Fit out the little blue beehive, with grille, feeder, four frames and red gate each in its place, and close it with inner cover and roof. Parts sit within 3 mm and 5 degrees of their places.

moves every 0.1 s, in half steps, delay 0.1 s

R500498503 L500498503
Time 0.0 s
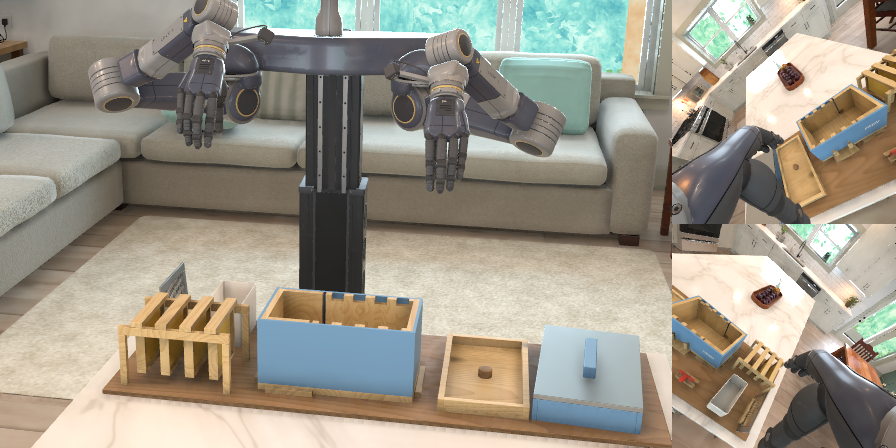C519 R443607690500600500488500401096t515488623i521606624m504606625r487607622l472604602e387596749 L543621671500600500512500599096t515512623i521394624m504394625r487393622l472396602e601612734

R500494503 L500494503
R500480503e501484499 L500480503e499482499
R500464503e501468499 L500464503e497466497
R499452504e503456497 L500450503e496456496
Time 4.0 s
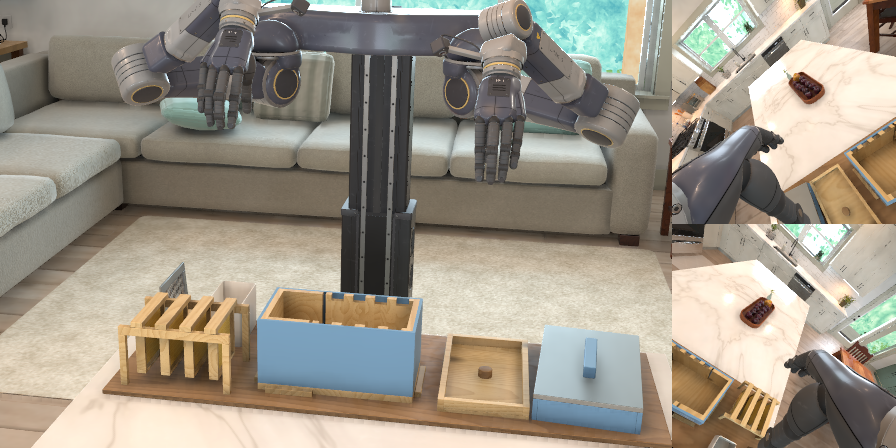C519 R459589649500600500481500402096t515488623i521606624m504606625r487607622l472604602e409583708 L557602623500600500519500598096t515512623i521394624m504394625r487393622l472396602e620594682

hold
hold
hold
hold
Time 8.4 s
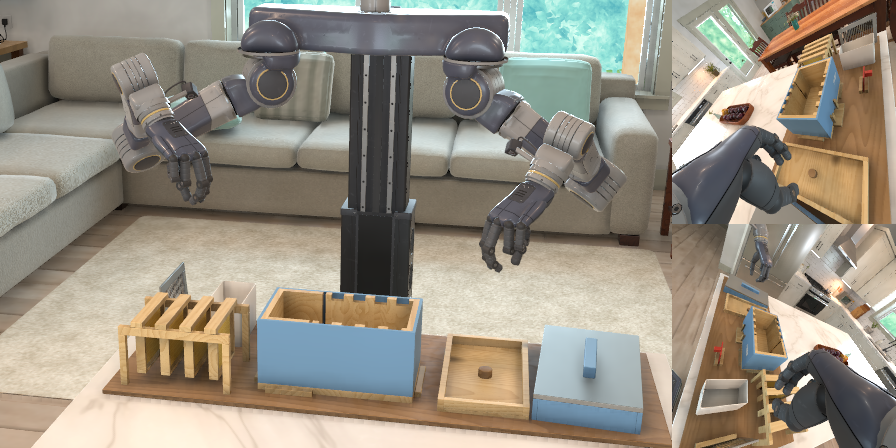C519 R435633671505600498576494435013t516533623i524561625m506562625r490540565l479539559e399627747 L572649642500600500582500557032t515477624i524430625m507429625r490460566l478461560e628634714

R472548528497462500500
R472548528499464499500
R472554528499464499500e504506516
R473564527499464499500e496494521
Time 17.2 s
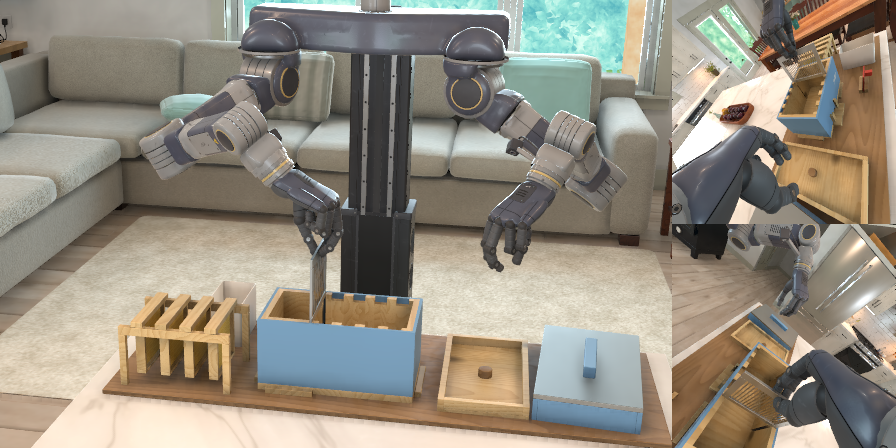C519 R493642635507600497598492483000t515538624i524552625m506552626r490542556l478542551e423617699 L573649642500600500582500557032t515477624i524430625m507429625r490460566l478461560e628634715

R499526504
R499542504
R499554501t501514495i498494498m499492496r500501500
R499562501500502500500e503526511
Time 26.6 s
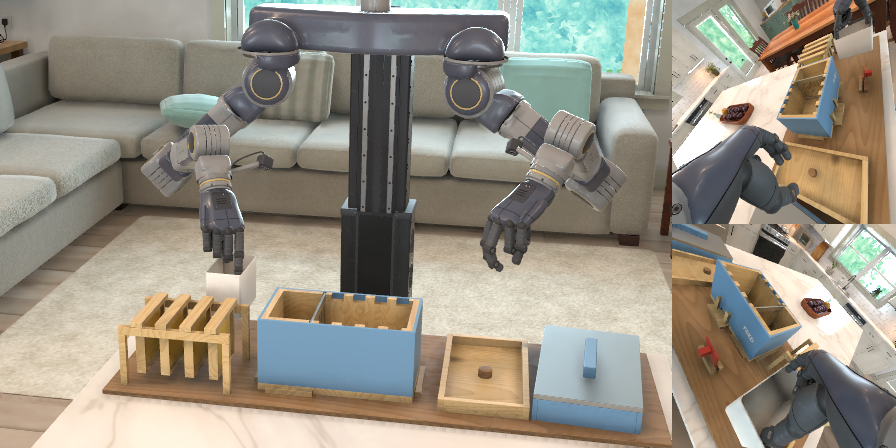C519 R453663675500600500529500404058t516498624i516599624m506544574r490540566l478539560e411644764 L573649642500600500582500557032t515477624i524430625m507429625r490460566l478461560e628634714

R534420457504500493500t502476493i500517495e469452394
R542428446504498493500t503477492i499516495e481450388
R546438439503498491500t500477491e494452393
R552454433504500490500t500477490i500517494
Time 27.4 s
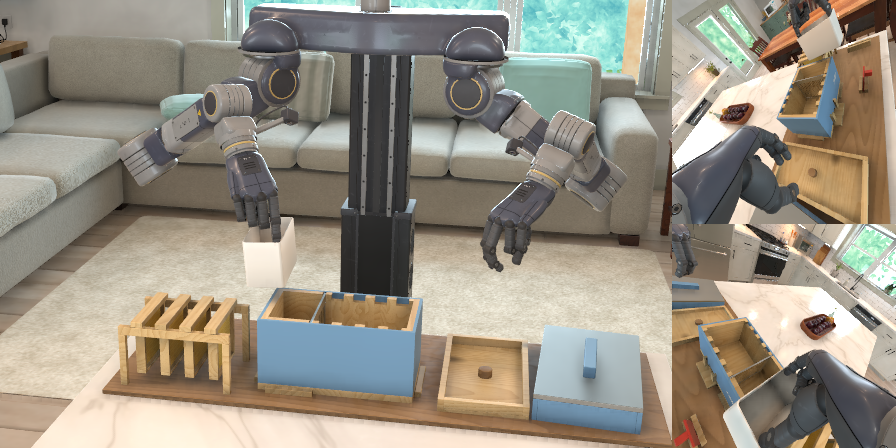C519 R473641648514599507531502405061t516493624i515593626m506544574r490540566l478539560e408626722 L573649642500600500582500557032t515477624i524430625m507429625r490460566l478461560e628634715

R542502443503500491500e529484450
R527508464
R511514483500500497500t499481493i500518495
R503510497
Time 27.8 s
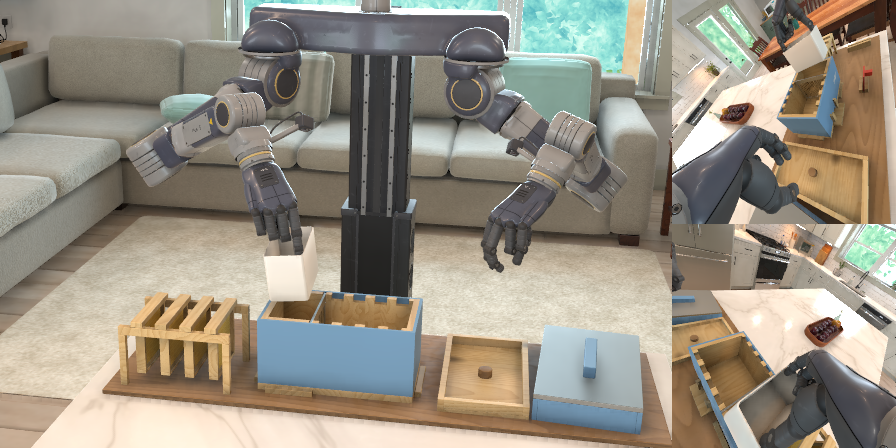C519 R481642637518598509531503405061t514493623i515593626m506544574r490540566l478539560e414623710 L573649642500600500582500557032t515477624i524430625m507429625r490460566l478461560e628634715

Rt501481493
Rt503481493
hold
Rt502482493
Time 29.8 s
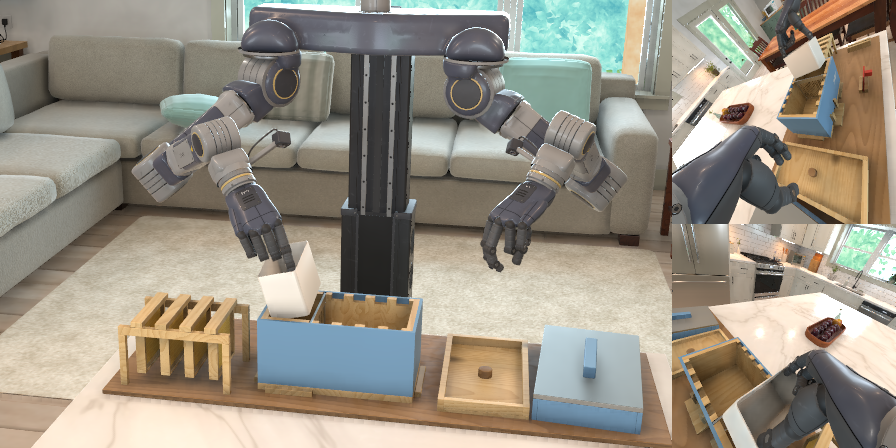C519 R478648633534594506529496404061t518492623i516592626m506544574r490540566l478539560e415633716 L573649642500600500582500557032t515477624i524430625m507429625r490460566l478461560e628634715

R506508520480504506500
R510506515487502510500t501485495e497506511
R514504506499500516500
R517508500504500521500i500516496
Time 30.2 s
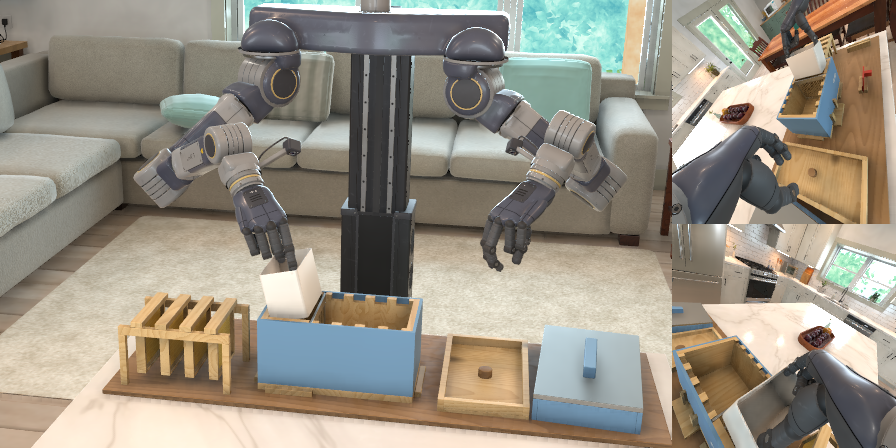C519 R480650636528596494527487405061t518492624i515592627m506544574r490540566l478539560e415637722 L573649642500600500582500557032t515477624i524430625m507429625r490460566l478461560e628634715

R518514498506500523500t500485494i500516495
R516516501504500518500t499485494i500517495
R513518504503500511500t500484494
R509516506500500506500t502485495
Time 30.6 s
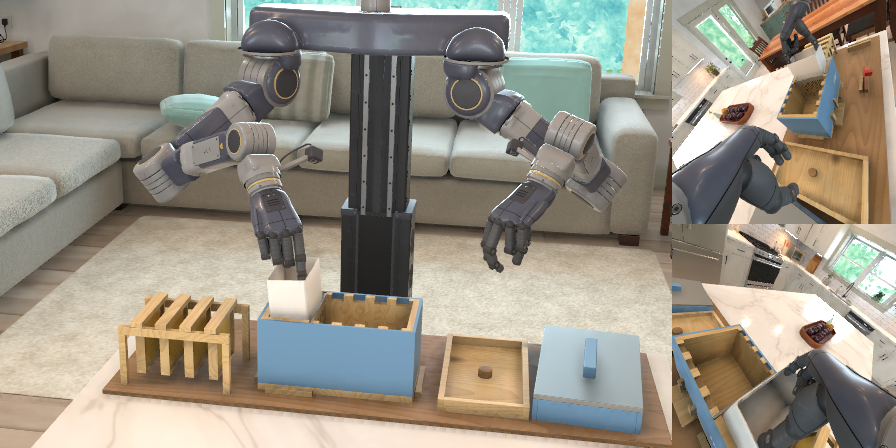C519 R483654635514599498529494404061t517492623i516592626m506544574r490540566l478539560e416633715 L573650642500600500582500557032t515477624i524430625m507429625r490460566l478461560e628634714

hold
R500500503500500500500t502485495
Rt501485495
hold
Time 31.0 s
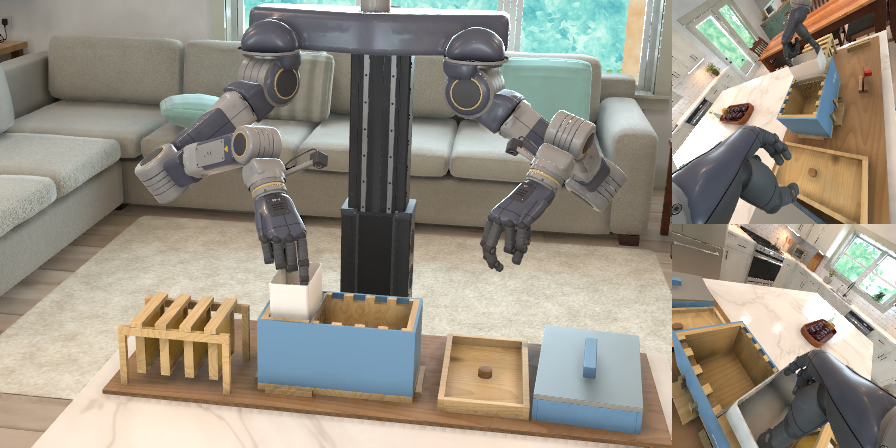C519 R484655636512599499529495404061t517492624i516592626m506544574r490540566l478539560e417633714 L573649642500600500582500557032t515477624i524430625m507429625r490460566l478461560e628634715

Rt500485494i500516496
Rt500484494
Rt501485494
hold
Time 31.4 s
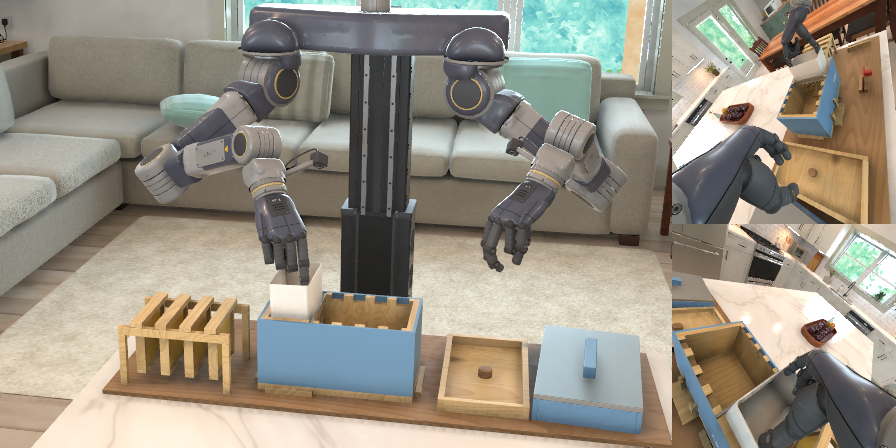C519 R484655636512599499529495404061t517492623i516593626m506544574r490540566l478539560e417633714 L573649642500600500582500557032t515477624i524430625m507429625r490460566l478461560e628634715

hold
R499512501t501484494
R499528501500500503500i500515496
R501546501503498506500t500484494
R501556501503498506500t499484494e507512504
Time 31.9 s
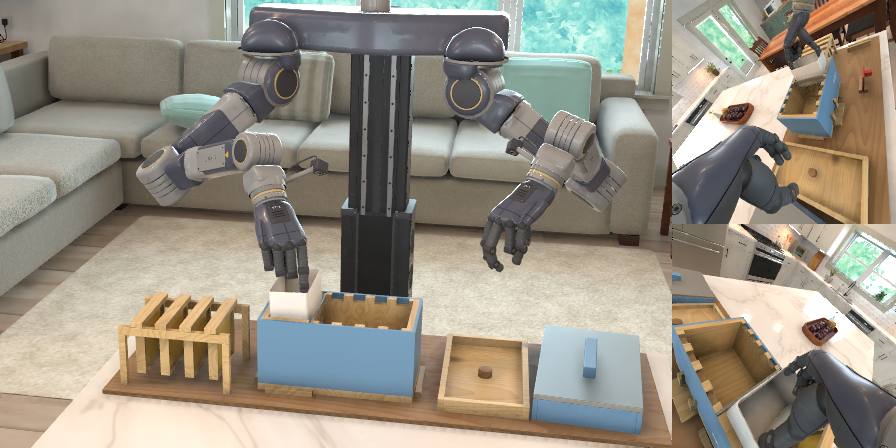C519 R483660636511599499529496404061t516492623i516592626m506544574r490540566l478539560e418634715 L573649642500600500582500557032t515477624i524430625m507429625r490460566l478461560e628634715

R501560501501498504500t499486495
R499558501501498504500t501485495
R499546501t499486495i500515497
R499534501t500485495
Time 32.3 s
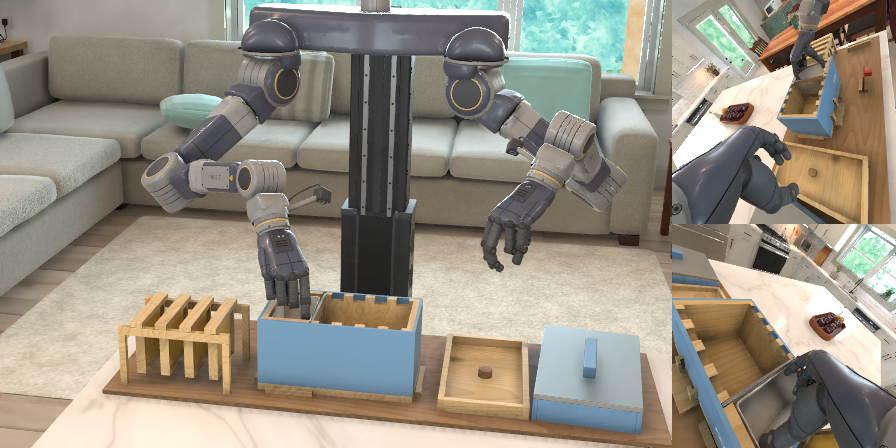C519 R484673635507600501531499405061t516492623i516592626m506544574r490540566l478539560e420638717 L573649642500600500582500557032t515477624i524430625m507429625r490460566l478461560e628634715

R499524501497500497500i500514497
R496516501497500494500
R497508503t502485494
R497502503500500497500i500515496
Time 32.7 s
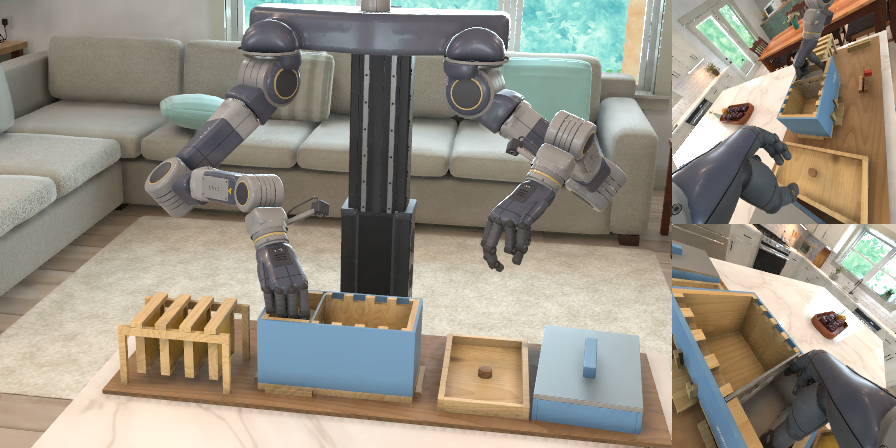C519 R484677635510600500531497405061t516492623i516592626m506544574r490540566l479539560e421641720 L573649642500600500582500557032t515477624i524430625m507429625r490460566l478461560e628634715

Rt502485495
Rt501485495
Rt500485495i500516496
Rt501485495l501499500
hold
Rt499503500i499502500
Rt498507500i499501499
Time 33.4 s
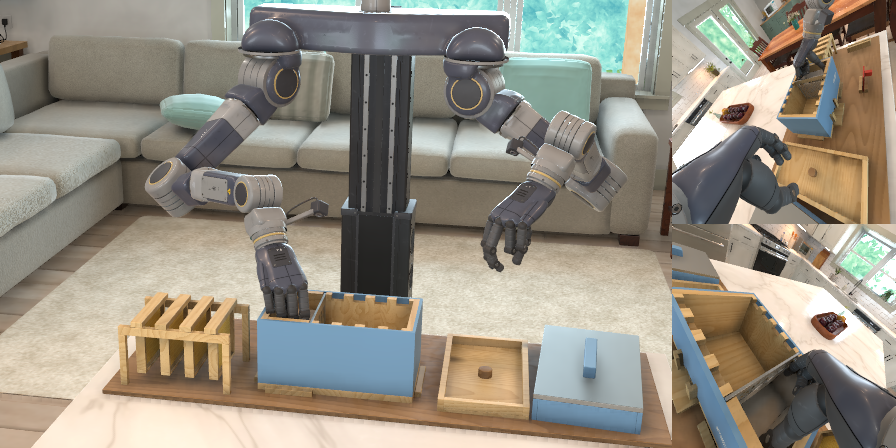C519 R484677635510600499531496405061t517491624i516592626m506544574r490540566l479539560e421642720 L573649642500600500582500557032t515477624i524430625m507429625r490460566l478461560e628634714

Rt498508501
Rt499504501i500502499l500500499
Rt500512501i500491500m500500498r500501498l500501498
Rt501520500i501483500m500500497r500500497l500500497
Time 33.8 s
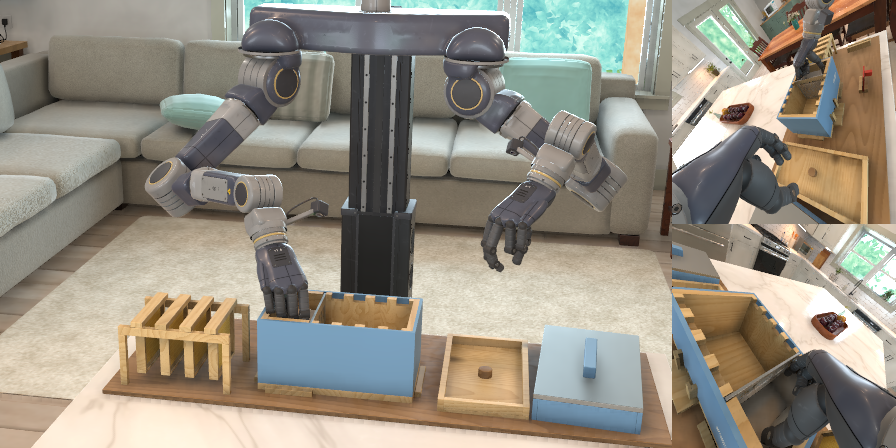C519 R484677635510600499531496405054t515499624i515592626m506544574r490540566l479539560e421641720 L573649642500600500582500557032t515477624i524430625m507429625r490460566l478461560e628634714

Rt500500499i500502500m500500499r500500499l500500499
Rt500492499m500500502r500500502l500500501
Rr500500502l500500502
Rl500500502
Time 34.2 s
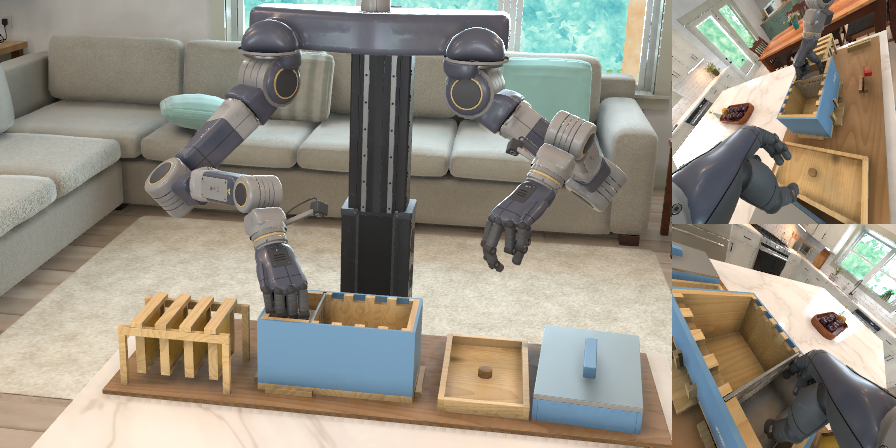C519 R484677635510600499531496405046t515505624i515589626m506544573r490540565l479539558e421641720 L573649642500600500582500557032t515477624i524430625m507429625r490460566l478461560e628634714

R499500501
R499494501l500500501
R499482501
R500464503e491480486
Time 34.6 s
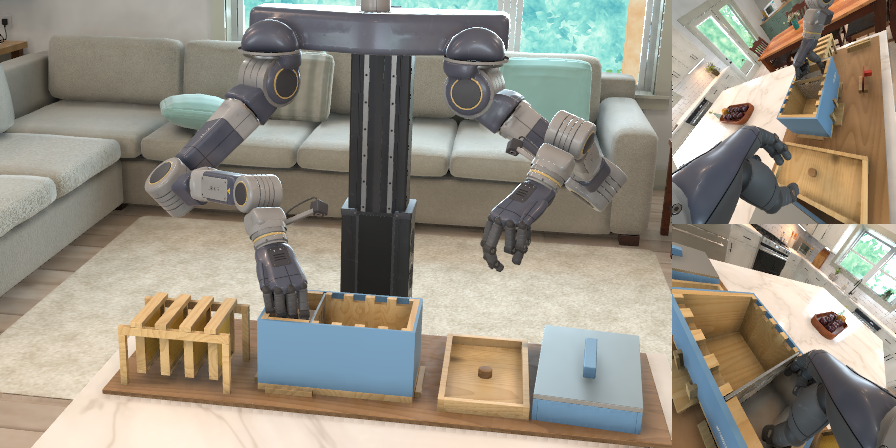C519 R484677635510600500531496405052t515501624i515592626m506544574r490540566l479539560e420641720 L573649642500600500582500557032t515477624i524430625m507429625r490460566l478461560e628634714

R500450503
R499438504l500500499
R499436504
R499448501
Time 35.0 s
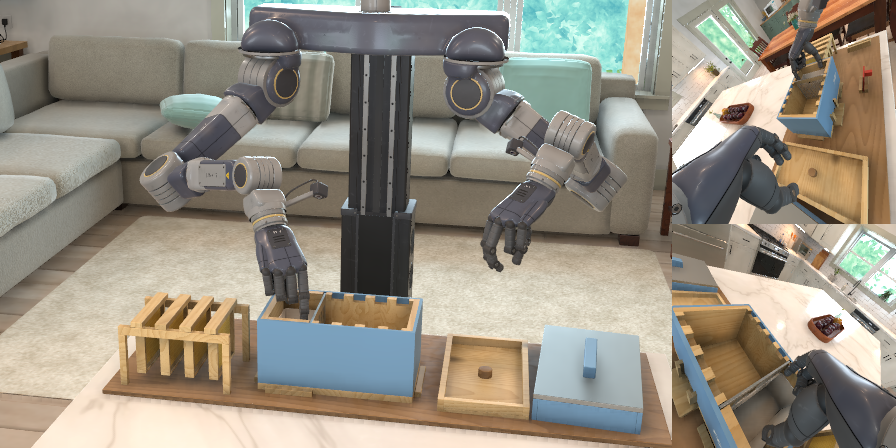C519 R484667635510599500531496405052t515501624i515592626m506544574r490540566l479539560e419637717 L573649642500600500582500557032t515477624i524430625m507429625r490460566l478461560e628634715

R500464503
R500482503
hold
hold
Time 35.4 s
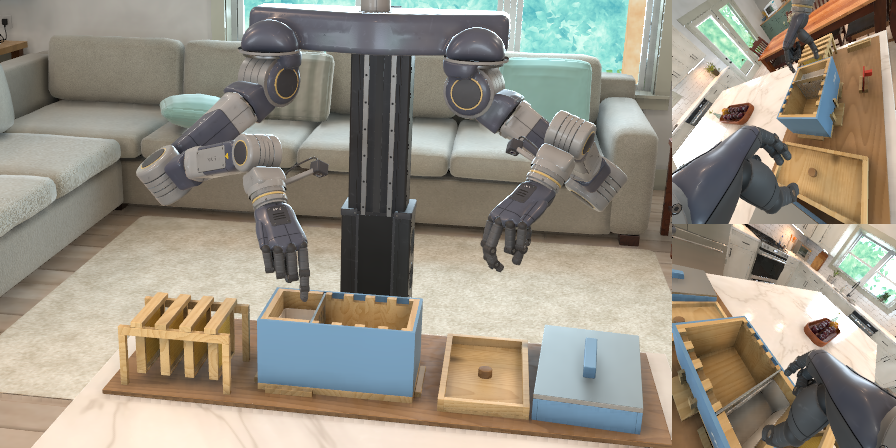C519 R484659635510599500531497405052t515501624i515592626m506544574r490540566l479539559e418634714 L573649642500600500582500557032t515477624i524430625m507429625r490460566l478461560e628634715

hold
Ri501501500m500500502
Rt500496501i503505500m499501515
Rt500491500i506507500m498515536
Rt500490499i506511499m499547545
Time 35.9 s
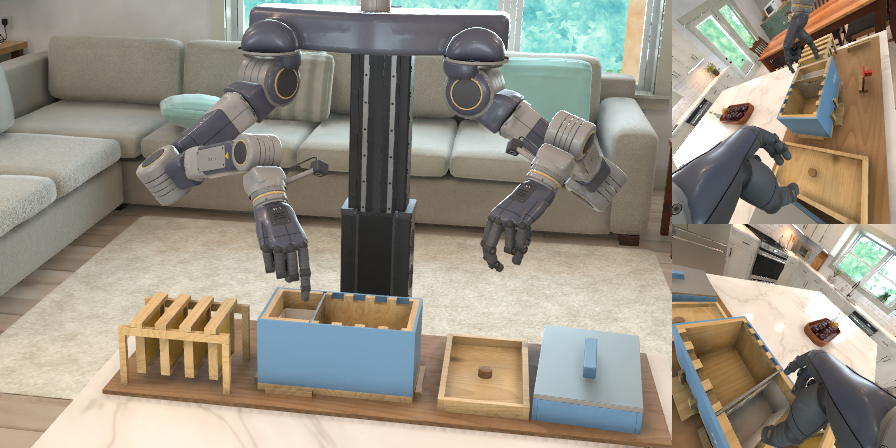C519 R484659635510599500531497405056t515498625i517596626m506543586r490540566l479539559e418634714 L573649642500600500582500557032t515477624i524430625m507429625r490460566l478461560e628634715

Rt500491499i505508499m501558532
Rt500495499i503505499m502538512
Rm501520500
Rm500508499
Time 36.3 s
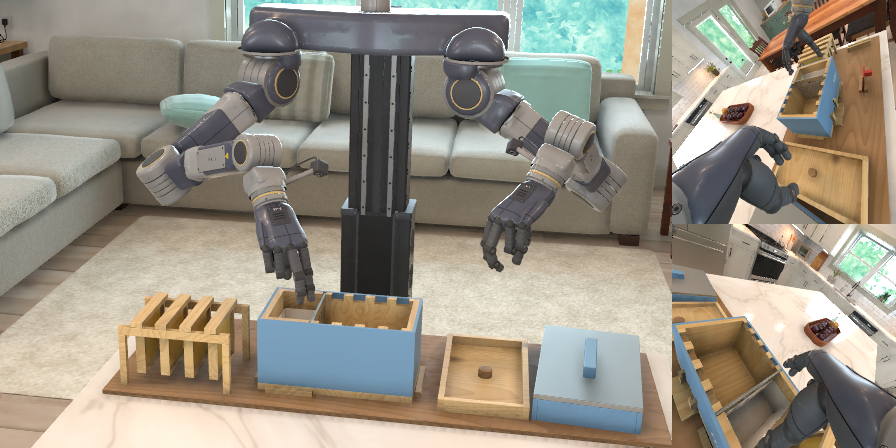C519 R484659635510599500531497405096t515488623i523605624m506599626r490540566l479539559e418634714 L573649642500600500582500557032t515477624i524430625m507429625r490460566l478461560e628634715

hold
Rt500502501i500498501m500498500
R494498503500496500500t500510501i500490501m500489500
R490498501499492501500t500512501i500489501m500488500
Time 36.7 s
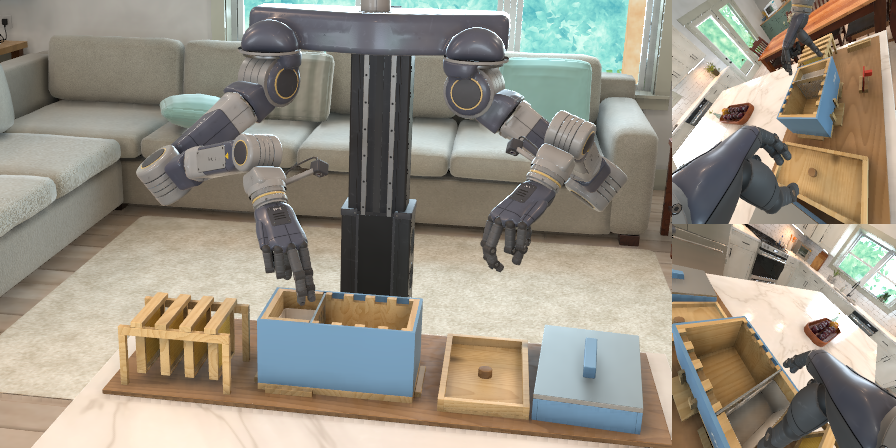C519 R484659635510599500531497405096t515489623i524604625m506603625r490540566l479539559e418634714 L573649642500600500582500557032t515477624i524430625m507429625r490460566l478461560e628634715

R483498500499486501500t500513501i500489500m500488500
R476498502499478501500i500489500m500488500e484486507
R467498502499470501500i500489500m500488500
R463500500499466504500t500503498i500489500m500488500
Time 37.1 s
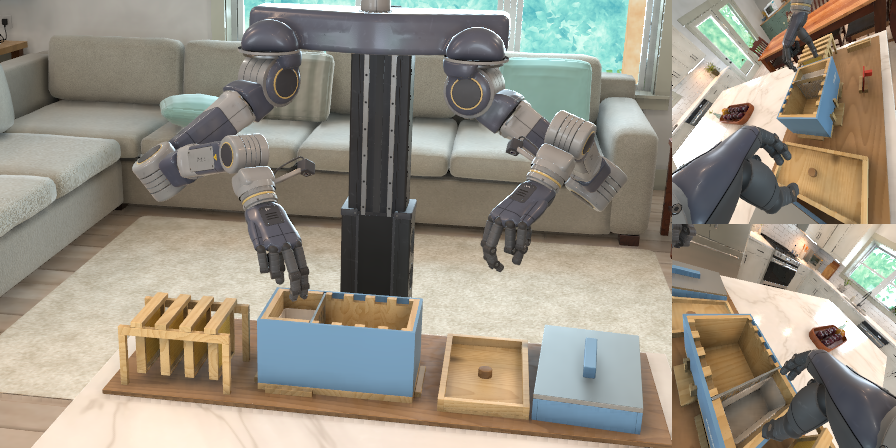C519 R480659635509600501544497410068t515504626i523587626m506586625r490540566l479539559e416632716 L573649642500600500582500557032t515477624i524430625m507429625r490460566l478461560e628634715

R463498500497464503500t500508499i500489500m500488500
R463498500497464503500t500510500i500489500m500488500
R465498502497464503500t500511500i500489500m500495500
R465498502499464504500t500511500i500494500m500495500
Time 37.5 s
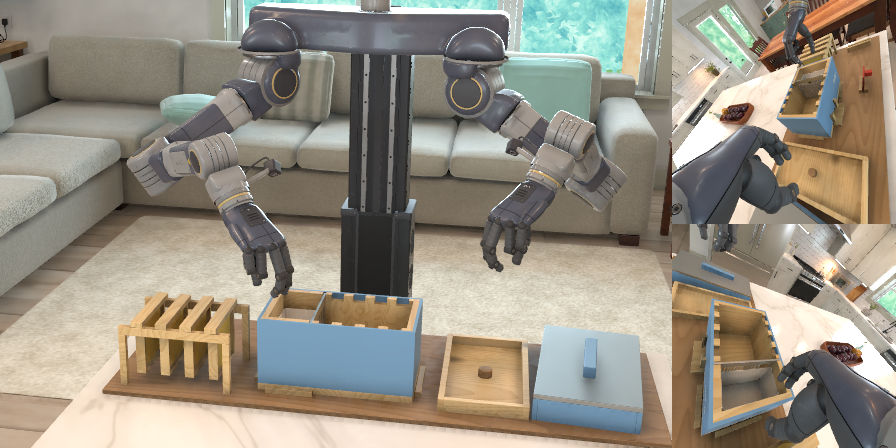C519 R472659634506600501566497425045t515512625i523573626m506571625r490540566l479539559e413630717 L573649642500600500582500557032t515477624i524430625m507429625r490460566l478461560e628634715

R463498500499464504500t500511500i500497500
R463500500499464501500t500502499i500497499
R463500500497464503500t499500500i500499500
R465498502497464503500t500502500i500499500m500499500e498476482
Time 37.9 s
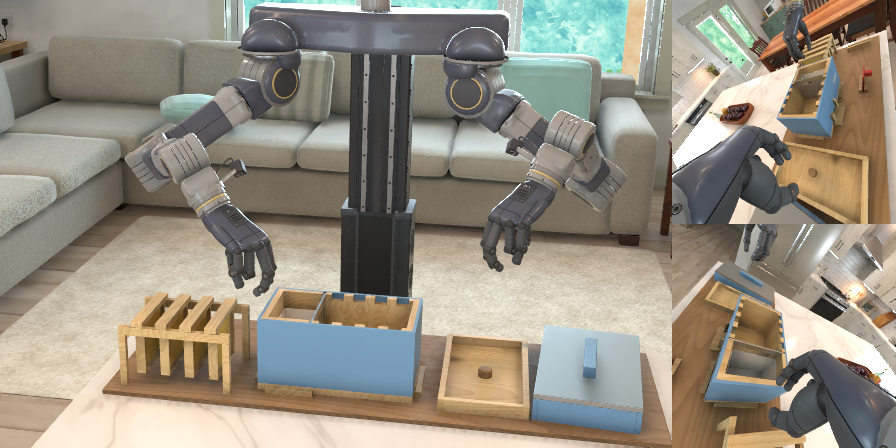C519 R463659634504600502584497445031t515522624i523567625m506568625r490540566l479539559e412628716 L573649642500600500582500557032t515477624i524430625m507429625r490460566l478461560e628634715

R465498502497464503500t501511498i500496499m500495498r500501498l500500499
R463500500499464504500t500504500i500501500m501500500r500501500l501500500
R466504500499466504500i500502500r500500501
R470510502497470503500m500503501l500500501
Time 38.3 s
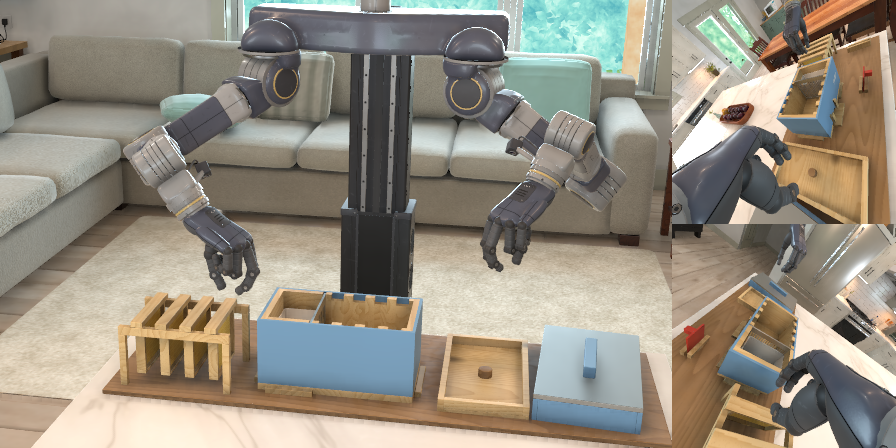C519 R456659634501600501595499470024t516527624i524566625m506566625r490541565l479539559e412623712 L573649642500600500582500557032t515477624i524430625m507429625r490460566l478461560e628634715

R479520502499480501500
R490526501500490500500
R496522504
hold
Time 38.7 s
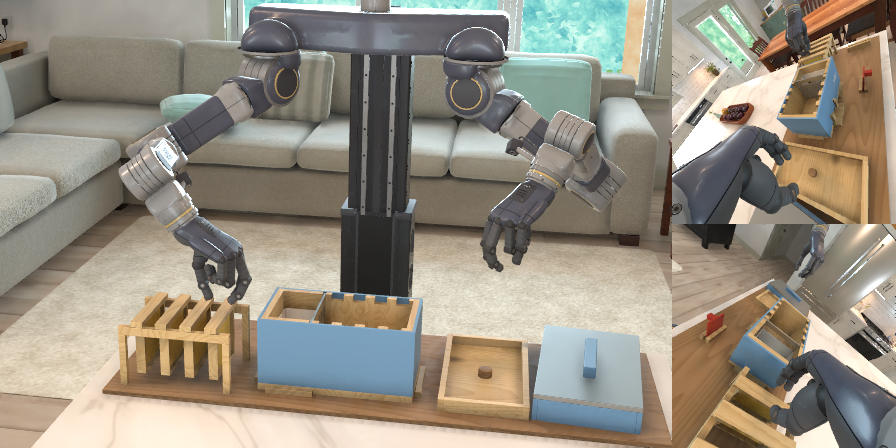C519 R452663634501600500598499482027t515526624i524568625m506568625r490540566l479539560e414622710 L573649642500600500582500557032t515477624i524430625m507429625r490460566l478461560e628634715

R500500503499500501500
hold
hold
R500512503501500501500
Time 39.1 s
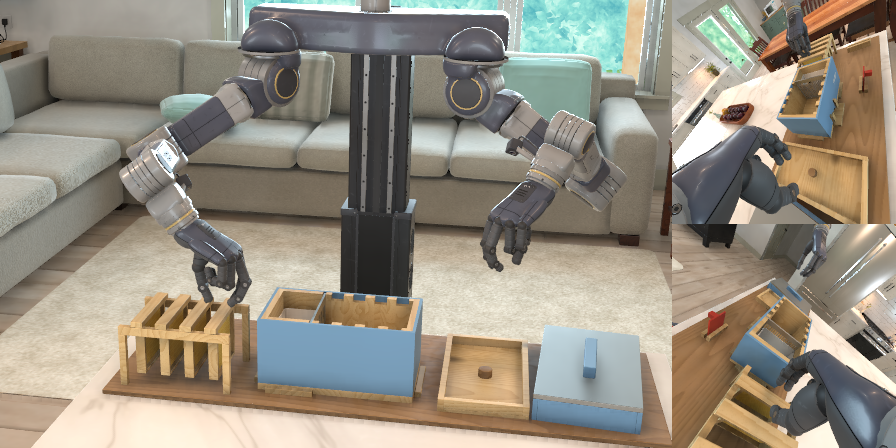C519 R452664634500600500598500483027t515526624i524568625m506568625r490540566l479539560e414623710 L573649642500600500582500557032t515477624i524430625m507429625r490460566l478461560e628634715

R501524501t500505500i500496500m500496500
R501528501500500503500m500495500
R499524501t500505500i500496500m500495500
R500514503t500504500i500496500m500495500
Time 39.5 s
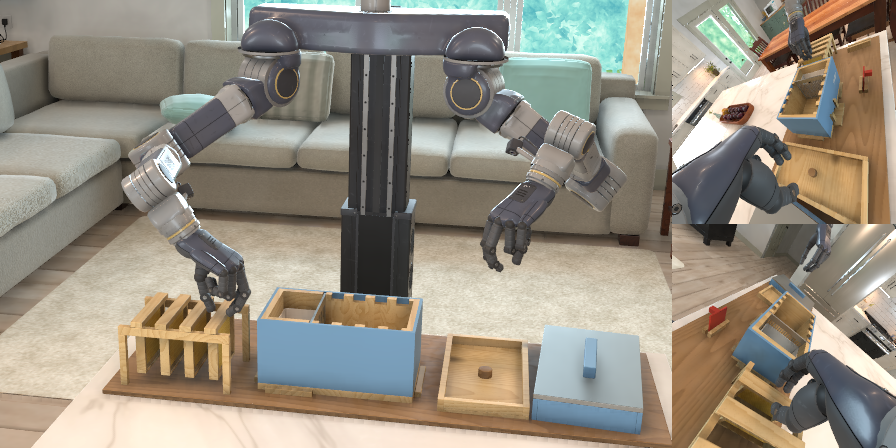C519 R452669633499600501598501483019t515530624i524564625m506564625r490540566l479539560e415624710 L573649642500600500582500557032t515477624i524430625m507429625r490460566l478461560e628634715

Rt500501500i500496500m500499500
Ri500499500
Rt500507498i500499499m500497498r500500499l500500499
Rt501512497i499496499m500494498r500500497l501500497
Rt501515495i499494498m500493497
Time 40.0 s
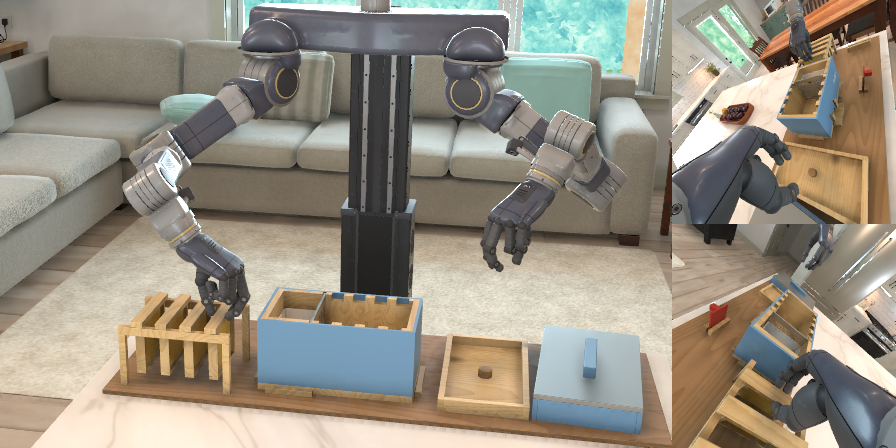C519 R452670633498600500598502483017t515531624i524563625m506562625r490540566l479539559e416625710 L573649642500600500582500557032t515477624i524430625m507429625r490460566l478461560e628634715

Rr500500497l501501497
R499488501t501514496i499493498m500492497r500500497l501500497
R499472501r500500497l500500498e494482494
R500448503r500500497l500500498e491472492
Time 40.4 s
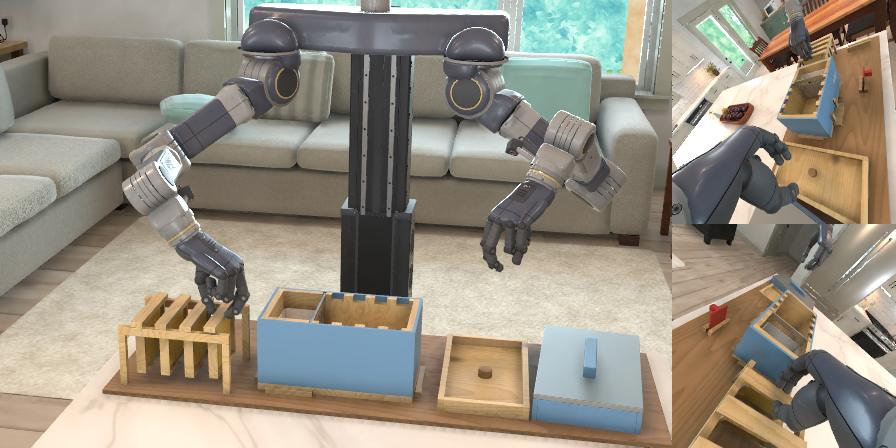C519 R452669633499600500598501482015t515532624i524562625m507562625r491540561l479539555e416625710 L573649642500600500582500557032t515477624i524430625m507429625r490460566l478461560e628634715

R501430504e491468489
R506414503r500501497l500501498e494464486
R511404500e497456480
R521402498e501452479
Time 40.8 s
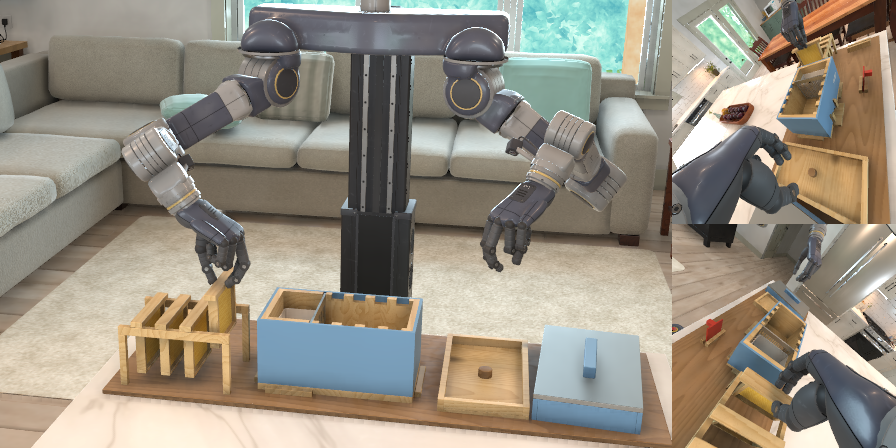C519 R453653633498600500598502482015t515532624i523562625m507562625r491541558l479540553e413618708 L573649642500600500582500557032t515477624i524430625m507429625r490460566l478461560e628634715

R533412501r499501499l500501498e507456476
R558440504e515474476
R583470504e525492474
R599490505r500501499l500501500e529498473
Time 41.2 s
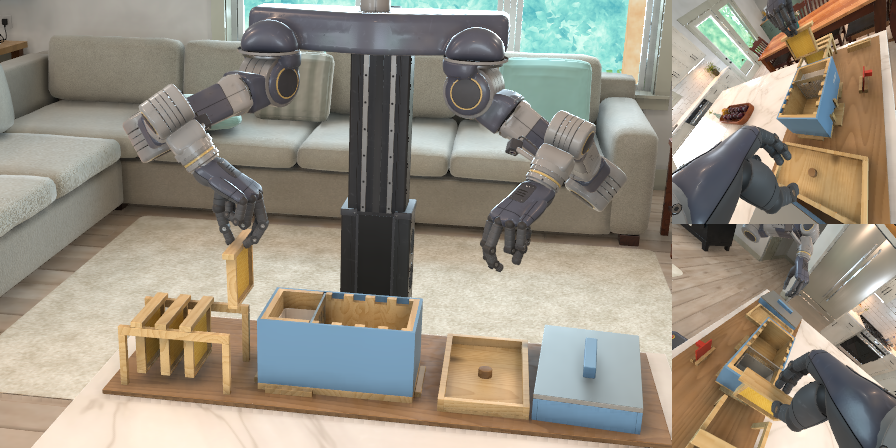C519 R463637633498600500598502483015t515532624i523562625m507562625r490542557l478541551e414610704 L572649642500600500582500557032t515477624i524430625m507429625r490460566l478461560e628634715

R600498506
R599500505500500497500
R596500505
R588502505e537496474
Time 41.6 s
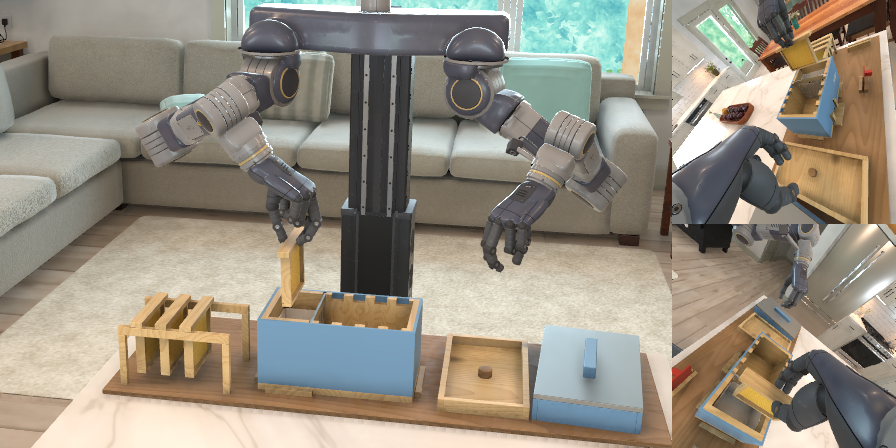C519 R485637633499600501598501483015t515532624i523562625m507562625r490542556l478542551e421610698 L573649642500600500582500557032t515477624i524430625m507429625r490460566l478461560e628634715

R574504505
R545510505
R523518505
hold
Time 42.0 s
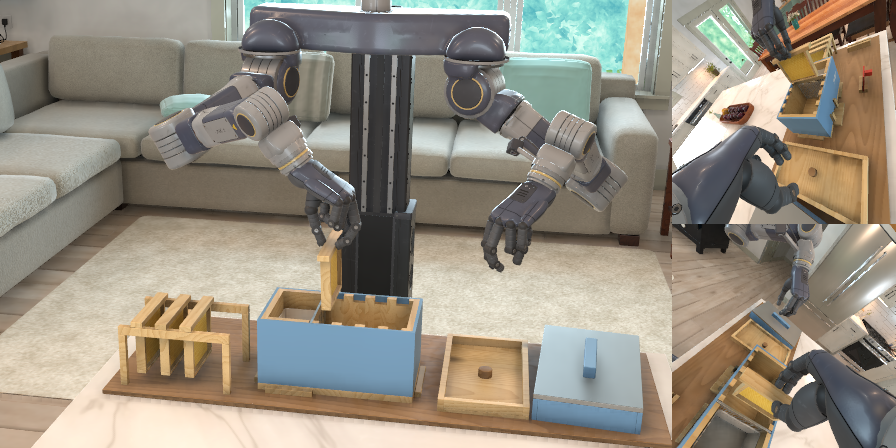C519 R498639634499600501598501482015t515532624i523562625m507562625r490542556l478542551e428610694 L573649642500600500582500557032t515477624i524430625m507429625r490460566l478461560e628634715

hold
R497500503
hold
hold
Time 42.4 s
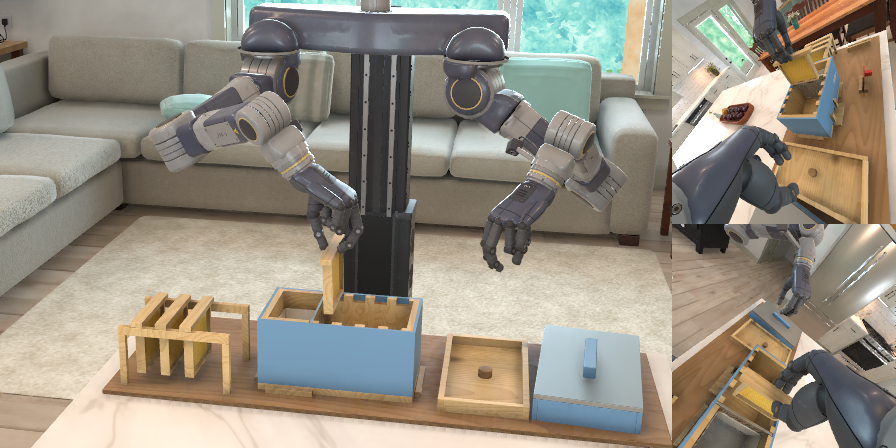C519 R499640634499600500598501482015t515532624i523562625m507562625r490542556l478542551e428611694 L573649642500600500582500557032t515477624i524430625m507429625r490460566l478461560e628634715

hold
R497510503500500503500
R497526503501500504500
R500546503501498504500
R500562503
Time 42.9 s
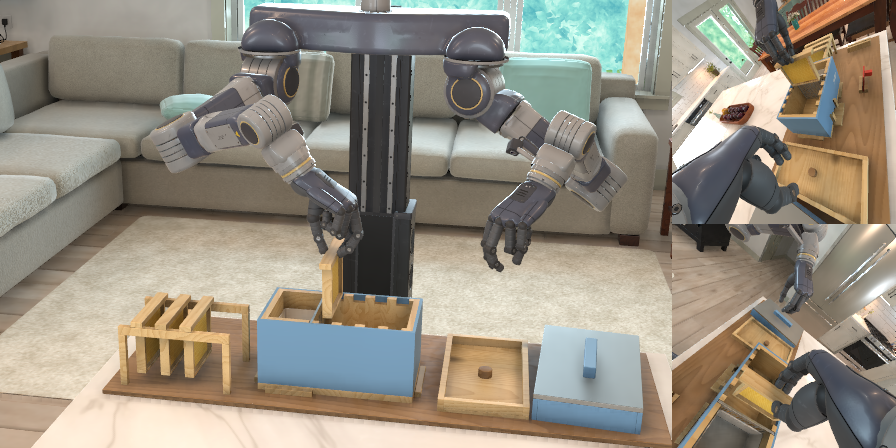C519 R499643634498600501598502482015t515532624i523562625m507562625r490542556l478542551e429612694 L573649642500600500582500557032t515477624i524430625m507429625r490460566l478461560e628634715

R497572503499500501500
R497574503e500530511
R497562503e503524508
R497544503e504520507
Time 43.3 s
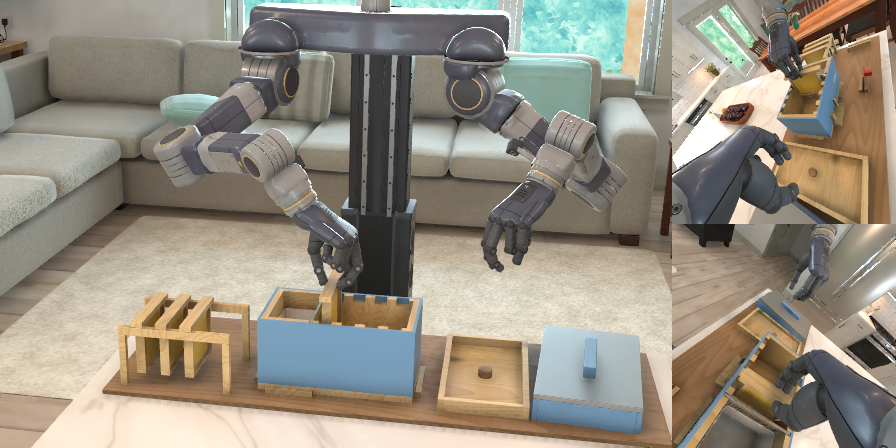C519 R499658634496600501598504483015t515532624i523562625m507562625r490542556l478542551e430619696 L573649642500600500582500557032t515477624i524430625m507429625r490460566l478461560e628634715

R497526503
R496516504
R499508501
R501502499t502515495r500501499
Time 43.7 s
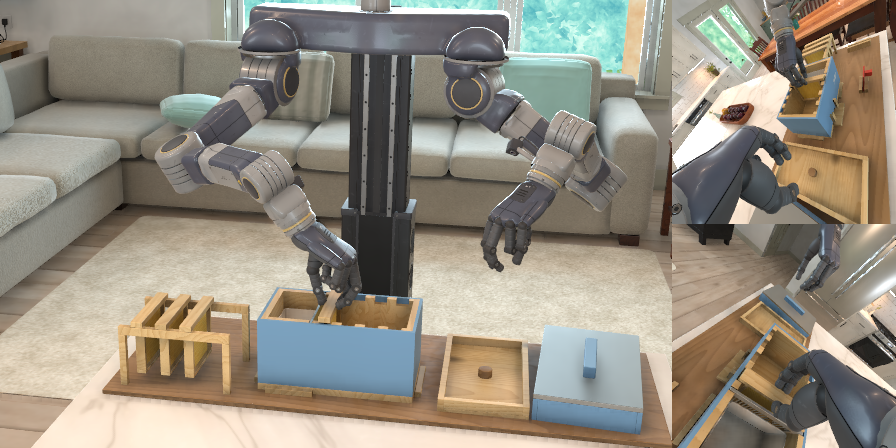C519 R498665634496600501598504483015t515532624i523562625m507562625r490542556l478542551e430623697 L573649642500600500582500557032t515477624i524430625m507429625r490460566l478461560e628634715

R501500501
R501500504
R500502506
R499502507
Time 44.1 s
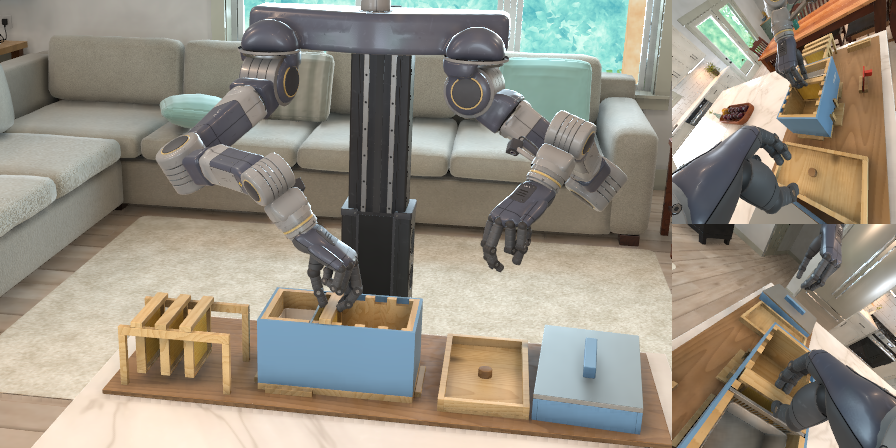C519 R499666634496600501598504483015t516532624i523562625m507562625r490543556l478542551e430623697 L573649642500600500582500557032t515477624i524430625m507429625r490460566l478461560e628634715

R496502504
R496502501
R499502501
R500502503
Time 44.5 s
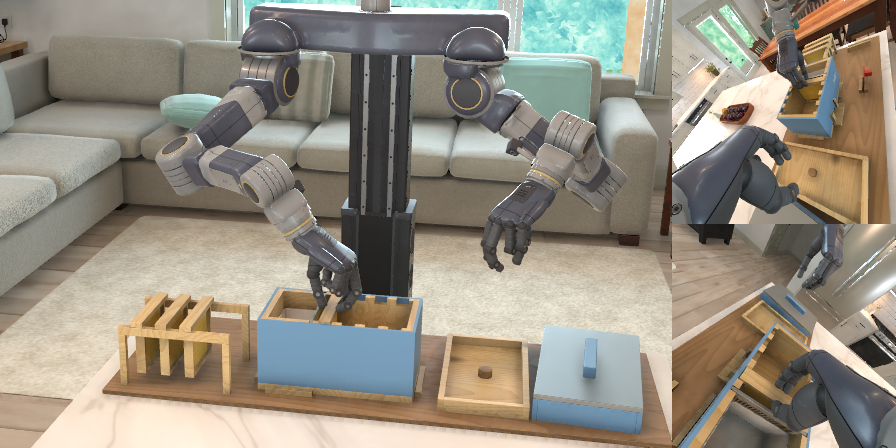C519 R499667634496600501598504483015t516532624i523562625m507562625r490543556l478542551e430624697 L573649642500600500582500557032t515477624i524430625m507429625r490460566l478461560e628634715

R500502503
hold
hold
hold
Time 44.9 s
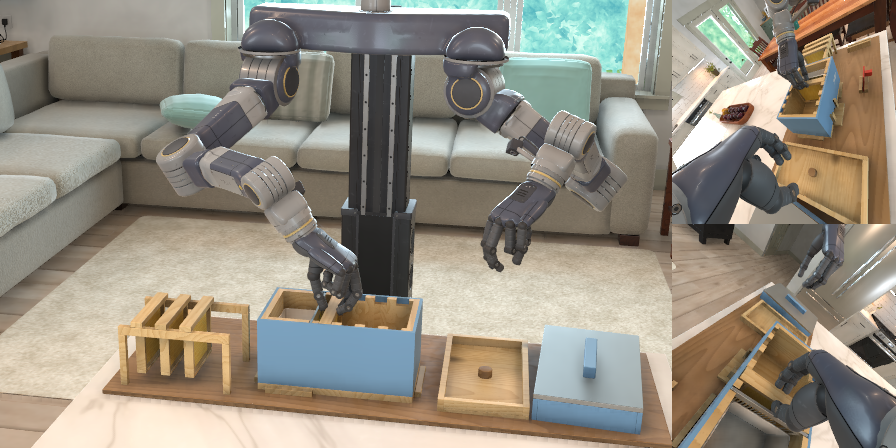C519 R499667634496600501598504483015t516532624i523562625m507562625r490543556l478542551e430624697 L573649642500600500582500557032t515477624i524430625m507429625r490460566l478461560e628634715

Rt501507498i500497499m499496499
Rt501500500i500499500m500499500
Rt500499500i500502500m500501500
R497498503t500498500i500503500m500503500
Rt500497500i500504500m500504500
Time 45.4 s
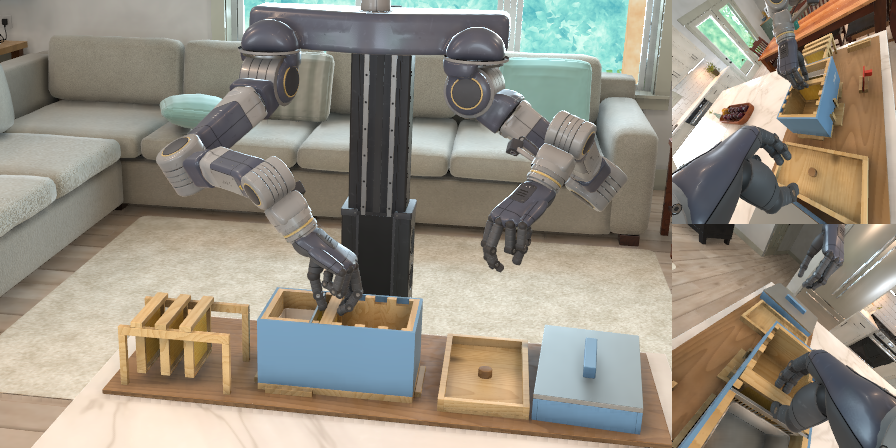C519 R499667634496600501598504483018t516530624i524564625m507563626r490543556l478542551e430624697 L573649642500600500582500557032t515477624i524430625m507429625r490460566l478461560e628634715

Rt500496500m500504500
Rt500495500
Rt500494501
Rt500494501
hold
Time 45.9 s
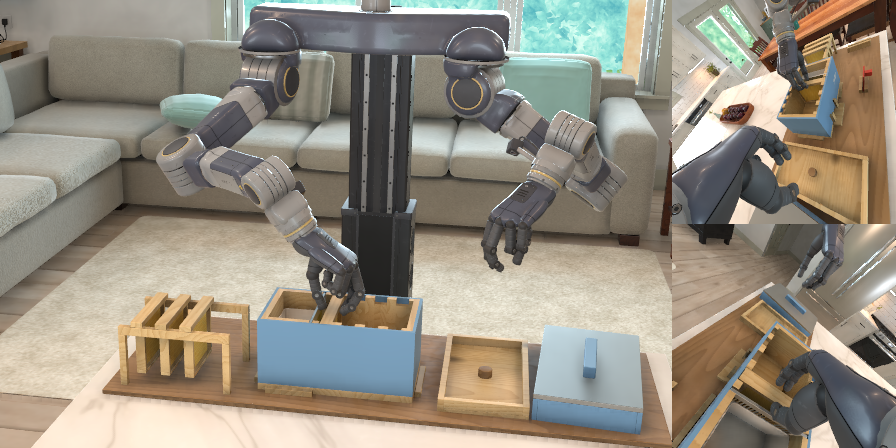C519 R499667634496600501598504483023t516529624i524567626m507568626r490543556l478542551e430624697 L573649642500600500582500557032t515477624i524430625m507429625r490460566l478461560e628634715

Rt500494501
Rt500493501
R497494503
R496488504
R496478504t499493501
R496464501t499495500r500500501
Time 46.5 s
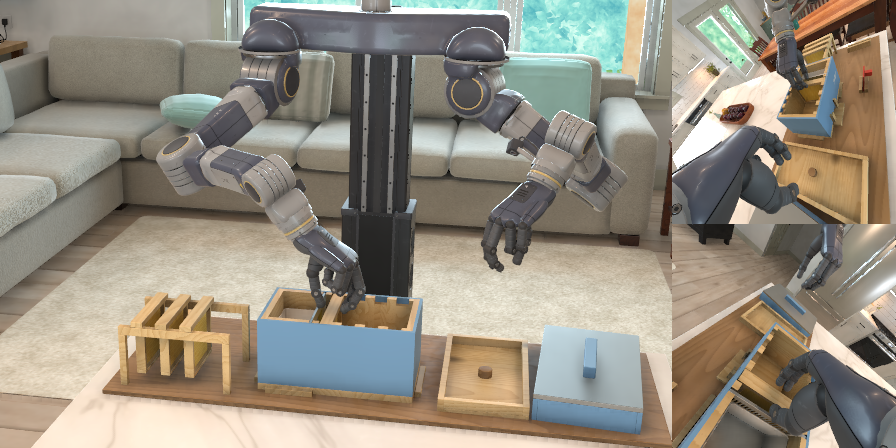C519 R499666634496600501598504483027t516526624i524567626m507568626r490543556l478542551e430623697 L573649642500600500582500557032t515477624i524430625m507429625r490460566l478461560e628634715

R486460503t500502500i500501500r500499502l500500503
R465470505t500504500r500498506l501498505
R436484505t500504500r500499504l501498506e469494517
R414494505500500497500r500497504e459498527
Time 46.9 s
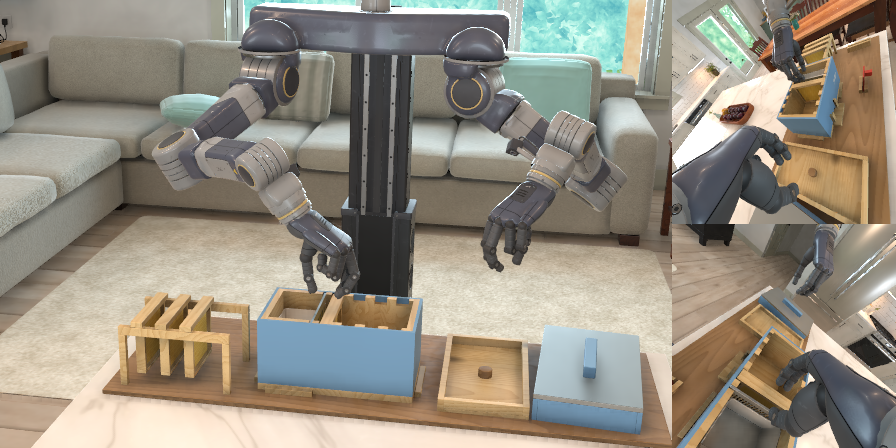C519 R495659634496600501598504483029t516524625i524568626m507568626r490542559l478541554e428621697 L573649642500600500582500557032t515477624i524430625m507429625r490460566l478461560e628634715

R400498505r500498504l500500502e458502531
R397500505500500497500l500500502e462502533
R398500506e468500530
R400500505499500499500r500501501l500499501e471498527
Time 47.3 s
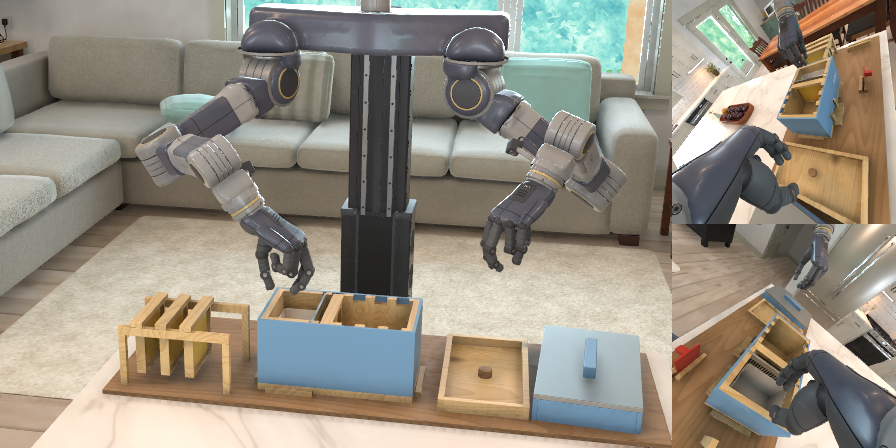C519 R475658634498600500599502483027t516525625i524568626m507568626r490539564l478540558e419621704 L572649642500600500582500557032t515477624i524430625m507429625r490460566l478461560e628634715

R400500505r500501501e473496524
R400498505500502500500e476490519
R408504505r500500501e483492514
R422514505500500497500e490496510
